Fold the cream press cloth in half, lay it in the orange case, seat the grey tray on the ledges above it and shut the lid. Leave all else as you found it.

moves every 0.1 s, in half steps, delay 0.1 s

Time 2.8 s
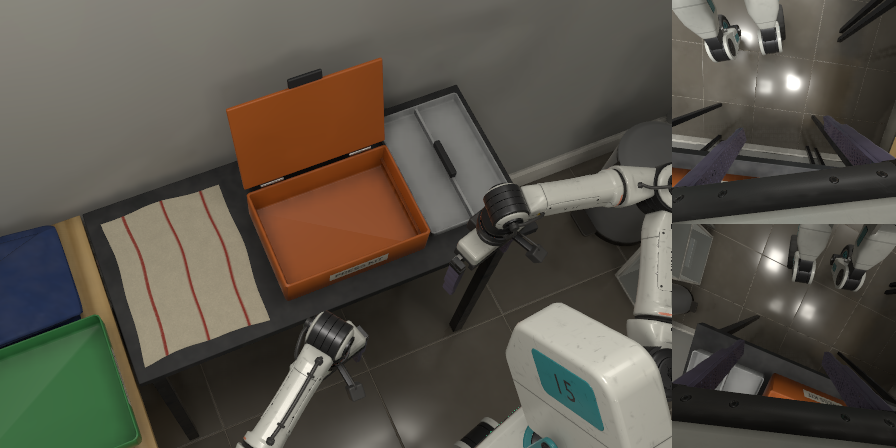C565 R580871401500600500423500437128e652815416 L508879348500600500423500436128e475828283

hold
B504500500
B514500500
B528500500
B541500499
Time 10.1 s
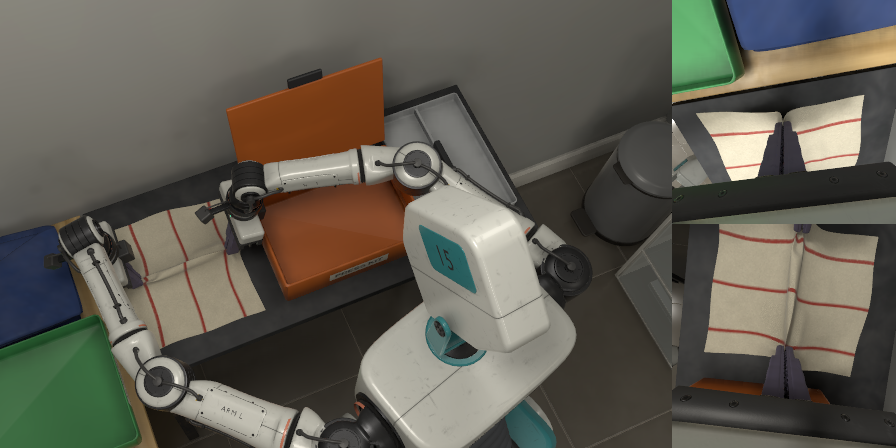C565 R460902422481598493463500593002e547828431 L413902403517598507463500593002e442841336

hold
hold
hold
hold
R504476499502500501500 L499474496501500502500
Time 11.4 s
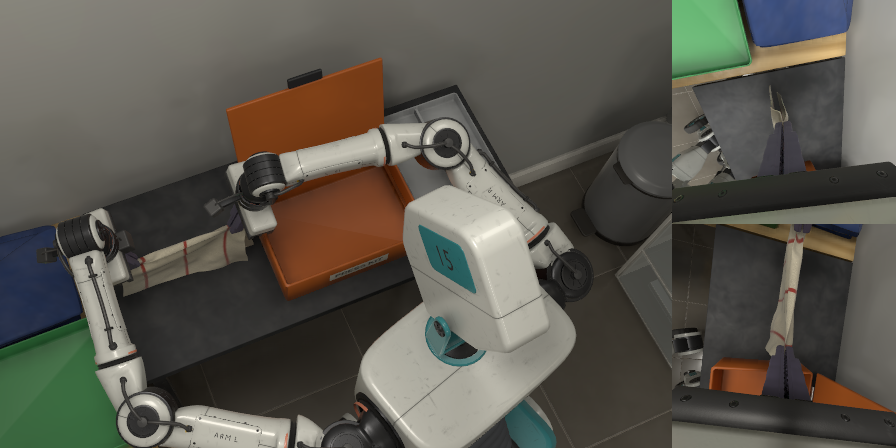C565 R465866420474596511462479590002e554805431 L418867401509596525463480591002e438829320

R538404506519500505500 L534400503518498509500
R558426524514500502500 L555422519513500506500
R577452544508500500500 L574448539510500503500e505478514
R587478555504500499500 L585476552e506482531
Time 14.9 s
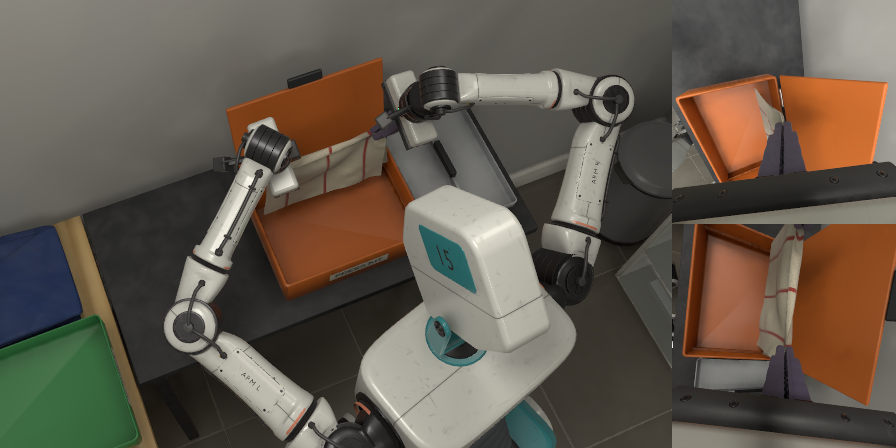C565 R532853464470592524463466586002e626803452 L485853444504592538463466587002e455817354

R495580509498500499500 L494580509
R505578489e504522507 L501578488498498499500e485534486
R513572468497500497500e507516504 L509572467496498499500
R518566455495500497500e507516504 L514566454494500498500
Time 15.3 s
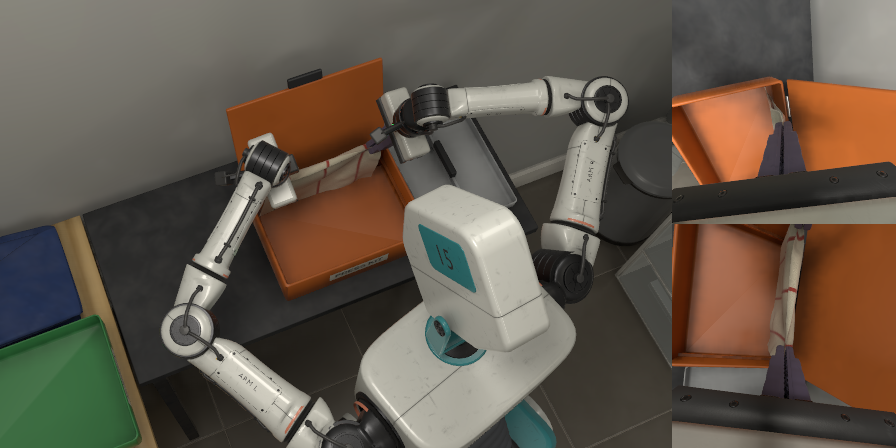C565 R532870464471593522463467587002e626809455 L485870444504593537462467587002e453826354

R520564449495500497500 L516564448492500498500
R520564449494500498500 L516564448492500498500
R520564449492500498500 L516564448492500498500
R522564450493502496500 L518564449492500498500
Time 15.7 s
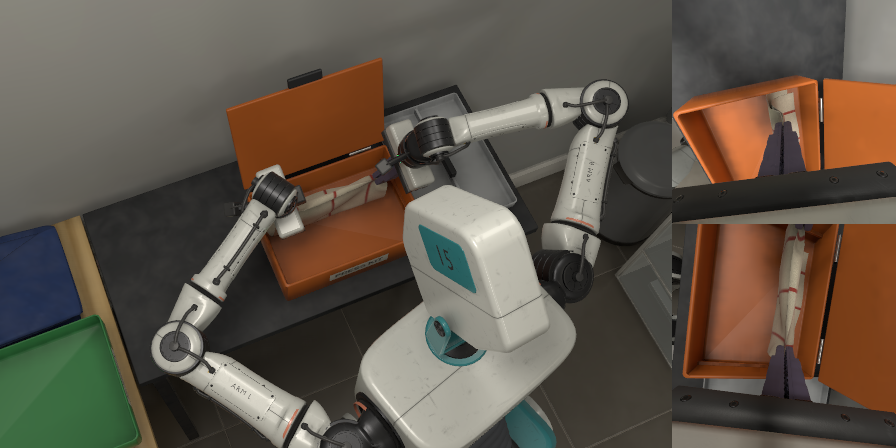C565 R536884454472594518462472588002e628813456 L489884434506594533462472588002e448833348

R522564450493502496500 L518564449492500498500
R521562452495500497500e495514505 L518564449492500498500
R519558453497500497500 L516558450
R518550457 L514548454
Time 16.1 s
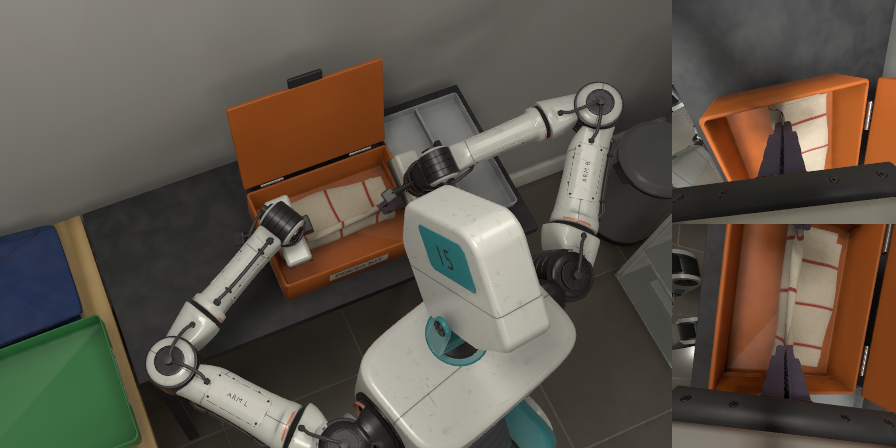C565 R541897443474596515462476589002e628817457 L494897423509595529462477590002e446840343

R516538463 L512538462
R512528470500500500518 L508528471499498502518
R507516483 L503516482
R502506492
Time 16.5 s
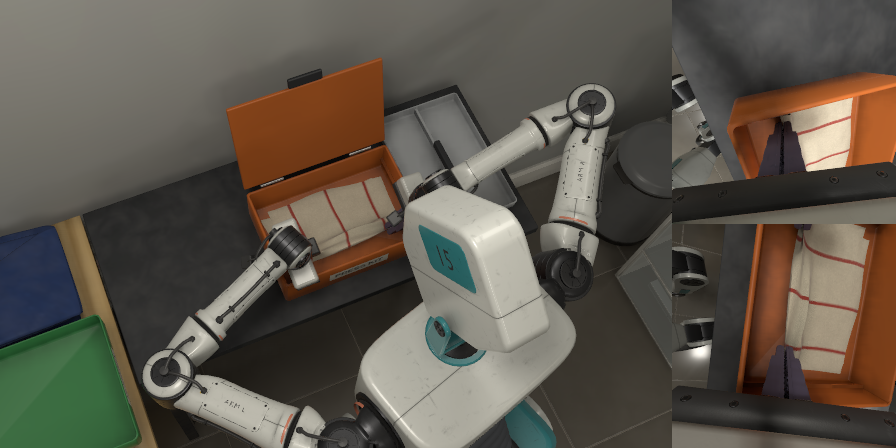C565 R544905436474596515462476589002e626820458 L497905416508595529462476589002e444844339

hold
hold
hold
hold
hold
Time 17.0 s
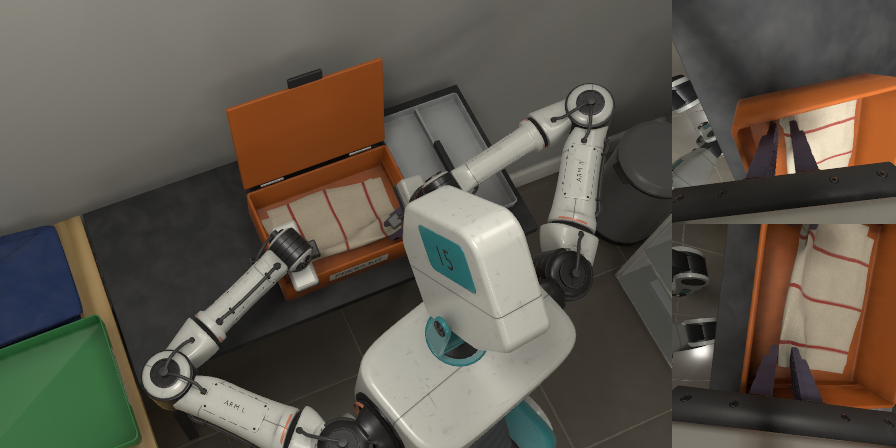C565 R544905436475596514462476589020e626820458 L497905416508596529462476589020e444844339

hold
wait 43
R499478502501494498500 L499478502e501482504
R499454502501486498500 L498452501e498468501
R499430504501482496500 L497430503
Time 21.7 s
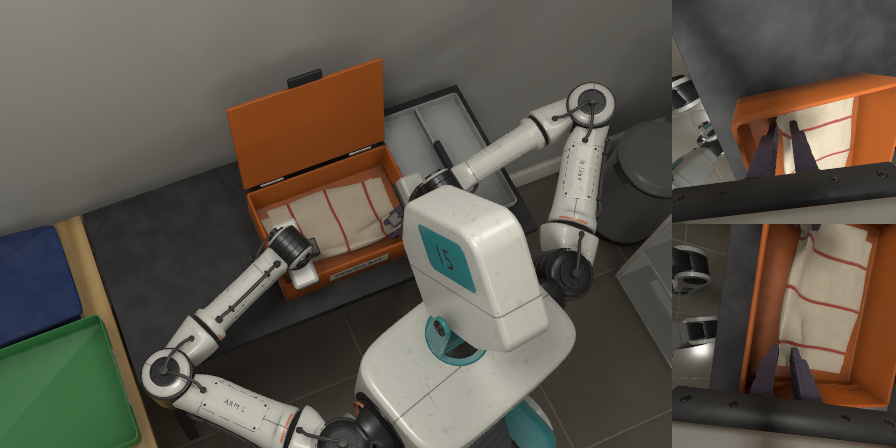C565 R544901436475596514458476588020e626819458 L497901416508596529461476589020e444843339

R500416506502478494500 L497418503500500500504
R502418509502472494500 L493414502
R508432515502468494504e523478485 L486422498499502498515
R518458526502466492500 L473446493499502496500
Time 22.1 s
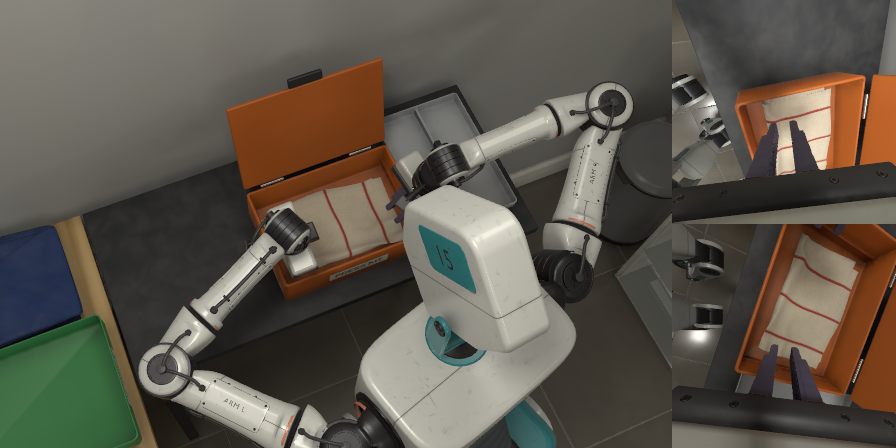C565 R544885438476597510442477578020e631814455 L495884416508595529462476589020e444834340

R524484533502466492507 L462468486500500494523
R527498538502466492500 L459480485498500493500
R529500539502464492503 L459482485498502493511
R531502539502464492500 L459484485498502493500
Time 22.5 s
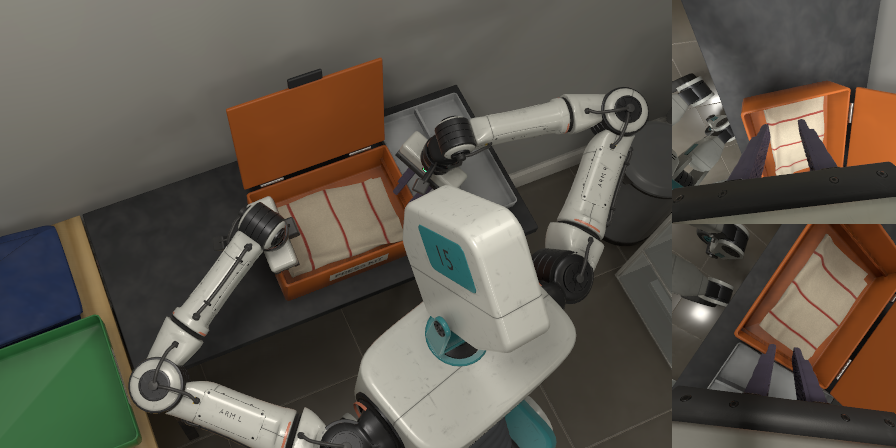C565 R549881445479598506423480560030e637815453 L487877414513595528461479590056e442832334

R531502537502466492503 L459484485500500494511
R529500539502466492500 L459484485500500494500
R529500539505466491503 L457482484498500493511
R531500539505464491500 L457482484498502493500
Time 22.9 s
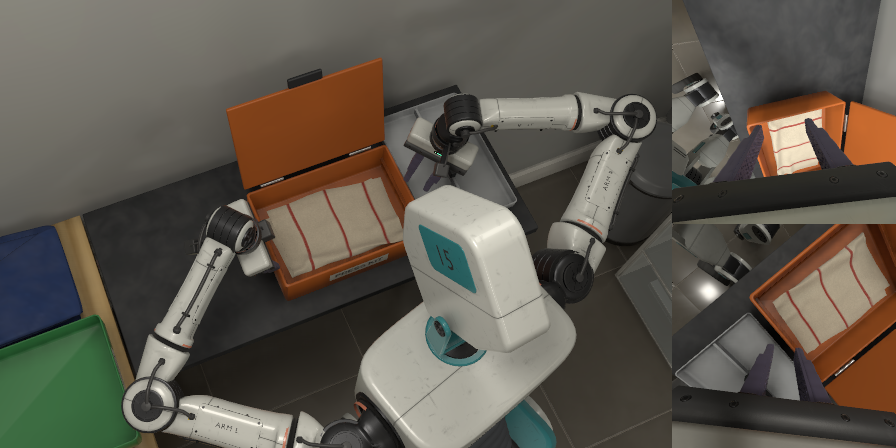C565 R556881454483599502409484537036e642819452 L478873410518595527461482590078e439833326

R531500539502464492503 L459482483498502493511e495490472
R531500539502466492500e507502496 L459482483500500494500e494492476
R531500539502466492503e507494496 L459480485500500494512
R529500539504466493500e502500499 L459482485498500493500
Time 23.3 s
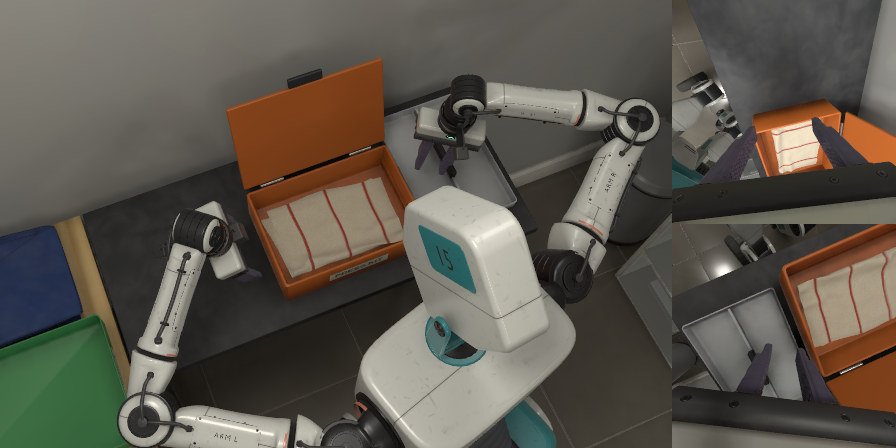C565 R563881462489599500401489511042e644820451 L469869406523594526461485591101e438832320

R529502539504466493500e504506499 L459484485498500493510
R529510539502464492500 L461484485500502494500
R529520537502464492500 L464482488500502494511
R527538536502466492500 L467486491497500495500
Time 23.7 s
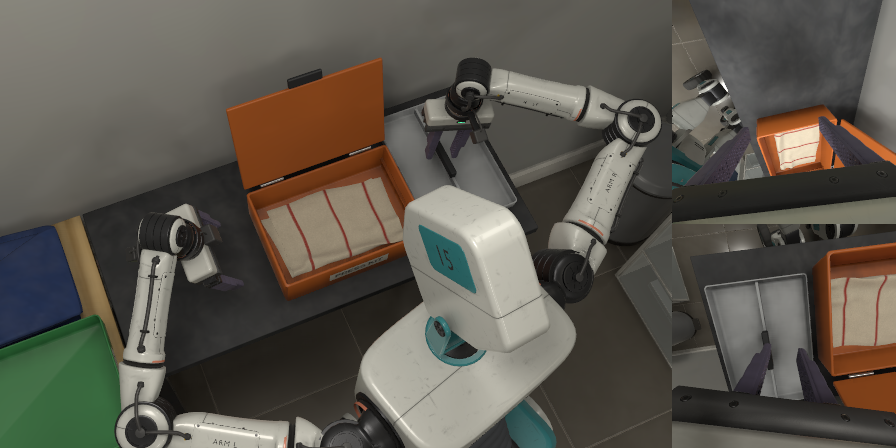C565 R569882471494600499401494484042e645821451 L460865403529593525461487591122e438831317

R524550533504468493503 L472486495497500495505
R518546526503474495500 L480490497499500496500
R512534518501482496500 L486494498
R508518510501490496500 L492496498
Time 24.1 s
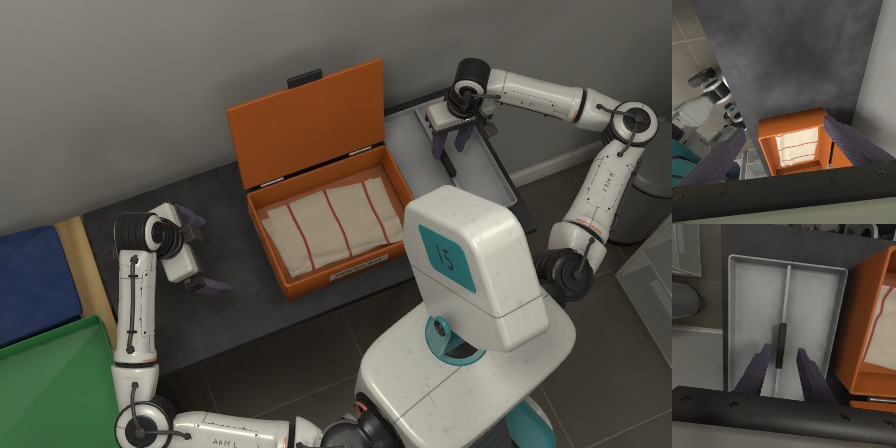C565 R574892477499600500407499463042e645824452 L455862402532592524461490591128e438831317

L496498501500500500500
hold
hold
hold
hold
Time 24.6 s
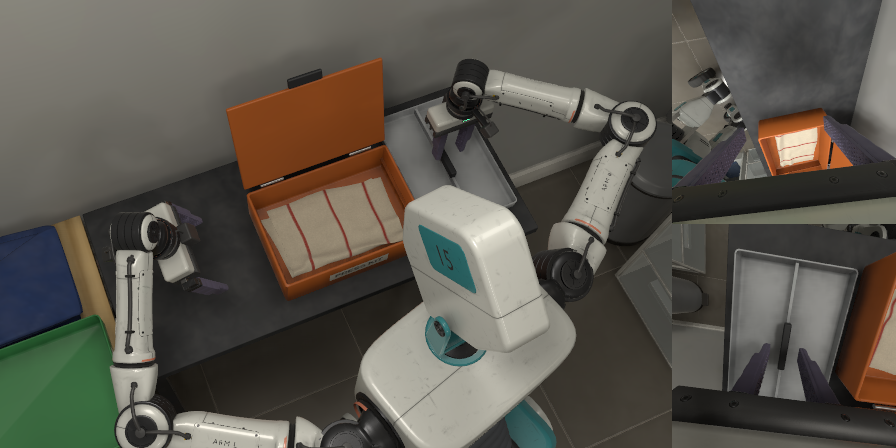C565 R574893478500600500408500460045e645824452 L454862402532592524461490591128e438831317

R500516500500500500496
R500534500500500500494
R500544500
R500544500
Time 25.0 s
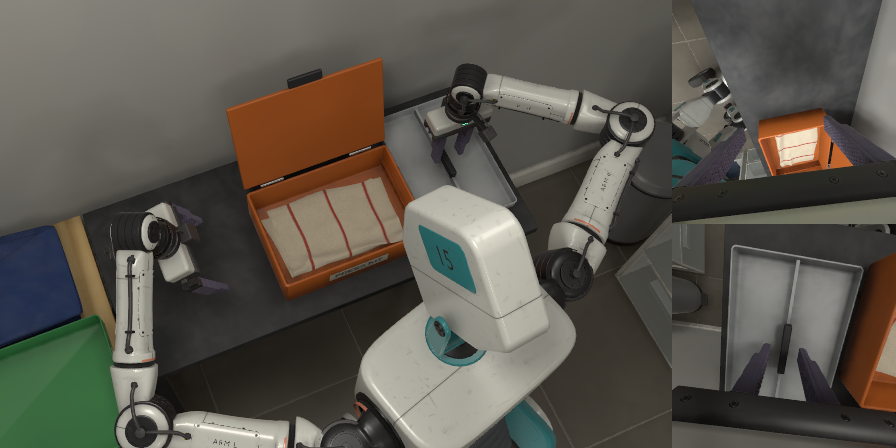C565 R574898478500600500408500460045e645825452 L454862402532592524461490591128e438831317

R500540500
R500532500
R498518499
hold
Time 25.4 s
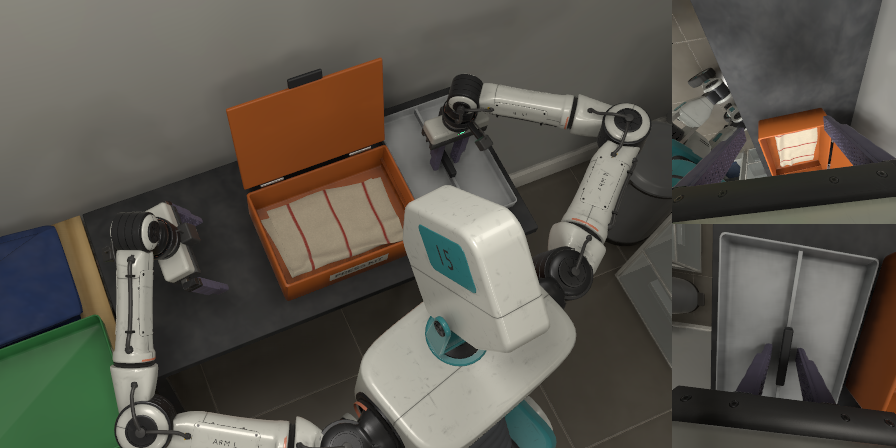C565 R574906478500600500408500460039e644828453 L454862402532592524461490591128e438831317

R500500500
R500500500501500502461
hold
R500498500500500500500
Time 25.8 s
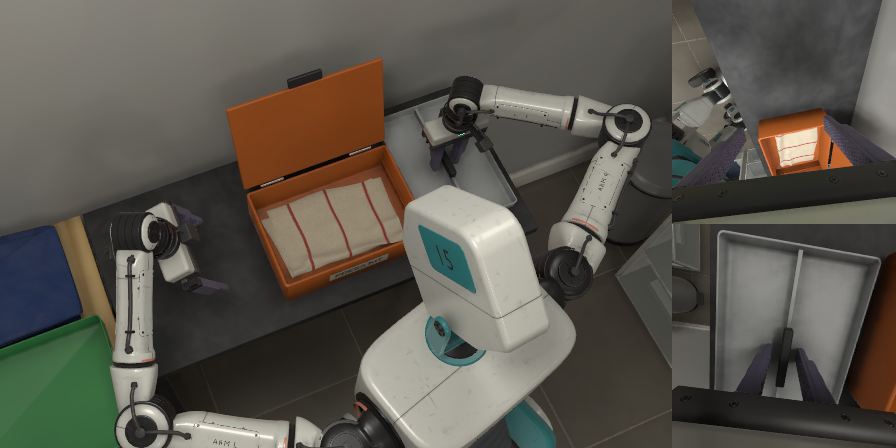C565 R574906478499600500408500460039e644828453 L454862402532592524461490591128e438831317

hold
R500500500
hold
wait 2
R506482487e505490495
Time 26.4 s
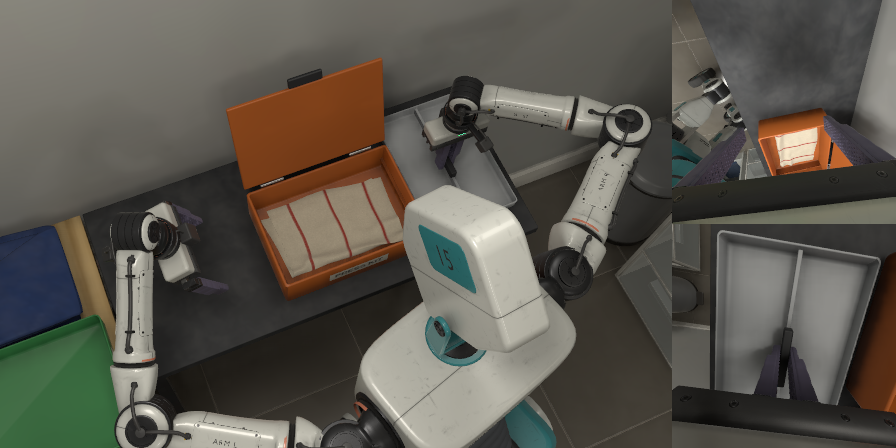C565 R574906478500600500408500460013e645828453 L454862402532592524461490591128e438831317

R512460472
R518436457
R523422446
R524416440498502499500
